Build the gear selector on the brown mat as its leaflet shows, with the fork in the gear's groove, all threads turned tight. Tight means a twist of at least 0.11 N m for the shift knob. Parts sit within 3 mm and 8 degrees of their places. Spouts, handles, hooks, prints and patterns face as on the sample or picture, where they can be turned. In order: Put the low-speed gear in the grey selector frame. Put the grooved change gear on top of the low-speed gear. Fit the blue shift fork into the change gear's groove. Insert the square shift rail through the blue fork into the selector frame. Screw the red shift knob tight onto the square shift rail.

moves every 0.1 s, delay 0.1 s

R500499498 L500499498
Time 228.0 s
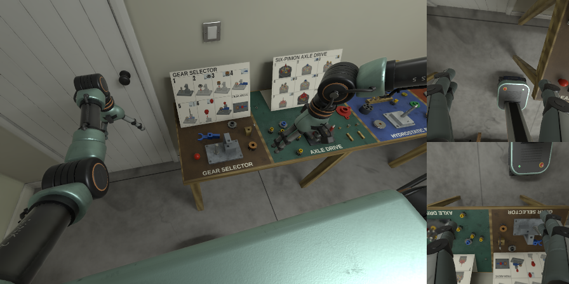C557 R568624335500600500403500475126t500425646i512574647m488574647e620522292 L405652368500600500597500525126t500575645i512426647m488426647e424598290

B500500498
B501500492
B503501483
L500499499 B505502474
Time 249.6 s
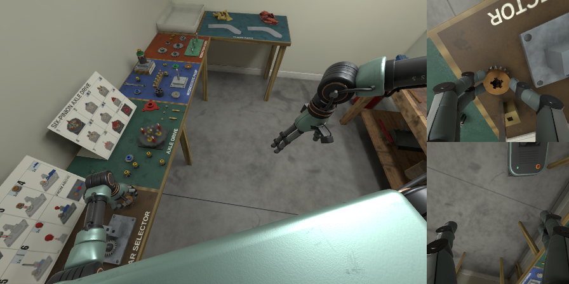C557 R568624335500600500403500475126t500425646i512574647m488574647e620521293 L400707311500600500448500415033t500525645i512475646m488475646e423630235

L496462478500464500500
L495468472500460500500
L494473468500460500500
L494479465500460500500
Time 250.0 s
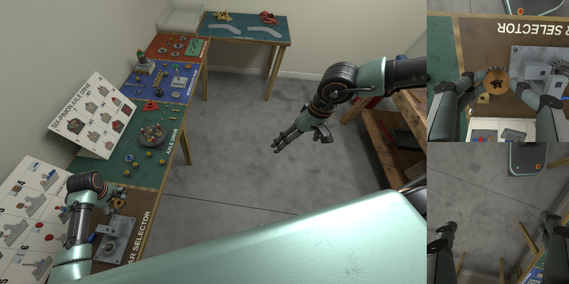C557 R568624335500600500403500475126t500425646i512574647m488574647e619521293 L398692301500600500498500400033t500525645i512475646m488475646e417629222

L494483462500460499500
L493487460500459499500
L493491460500460500500
L493494458499460500500
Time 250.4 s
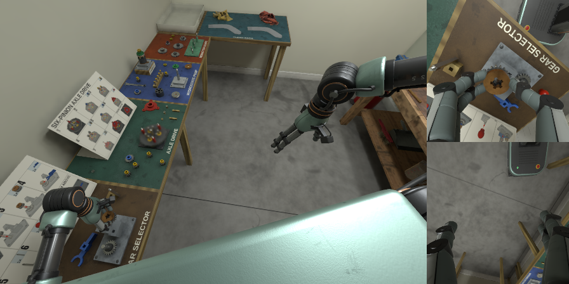C557 R568624335500600500403500475126t500425646i512574647m488574647e620521293 L396685286500600501554501416033t500525645i512475646m488475646e405621204

L493498459500461499500
L493507462500466499500
L495515467500472500500
L497517479500483500500
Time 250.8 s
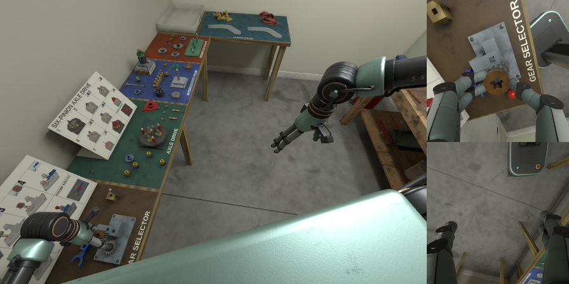C556 R568624335500600500403500475126t500425646i512574647m488574647e620521294 L393687269500600500589500455033t500525645i512475646m488475646e395608191

L499514491
L500508497500499500500
hold
hold
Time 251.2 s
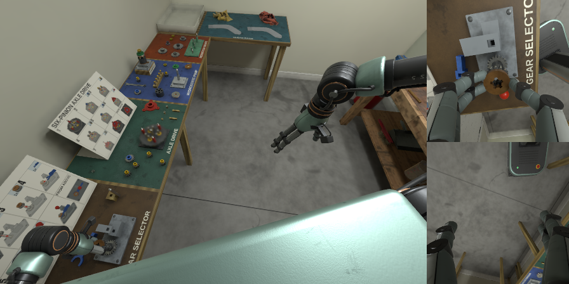C556 R568624335500600500403500475126t500425646i512574647m488574647e619521294 L392692265500600500593500464033t500525645i512475646m488475646e397609190

L500499499
hold
L500500499
L501502500500501500500
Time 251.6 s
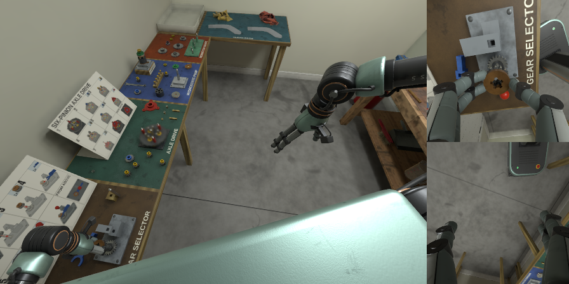C556 R568624335500600500403500475126t500425646i512574647m488574647e619521294 L392692266500600500593500464033t500525645i512475646m488475646e397609190

L501502500
L501502499500501500500
L500503499
L500504499
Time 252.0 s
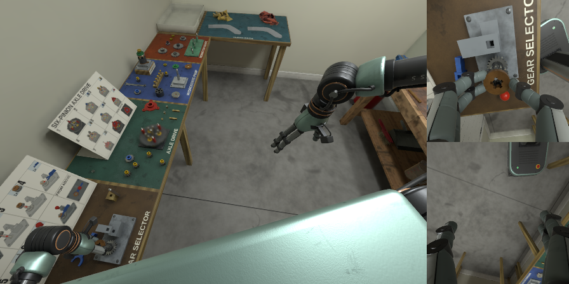C556 R568624335500600500403500475126t500425646i512574647m488574647e619521293 L392694266500600500593500463033t500525645i512475646m488475646e398611190

L500504499
L500504499
L500504499
L500504499
